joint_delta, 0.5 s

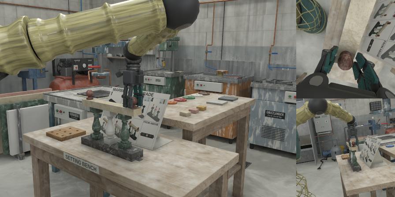R joints 115 50 59 111 -79 -74 -29, 695 -236 1020, 0 0 -100, 100 -10 0, 54. Torso joints 691. Base. Camera -279 -960 1271, 82 54 -19, 55 -83 1

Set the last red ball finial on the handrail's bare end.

R525502508500523478495501 B500500500
